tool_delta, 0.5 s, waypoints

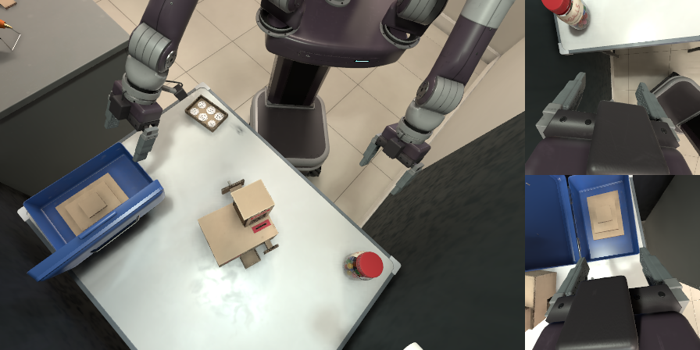R -225 592 298, -39 84 -37, -69 0 73, 94. L 377 618 255, -11 91 -41, -51 30 80, 94. Camera 745, 12 93 36, 99 -13 0

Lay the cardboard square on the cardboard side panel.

R491500506500499500500 L501500501
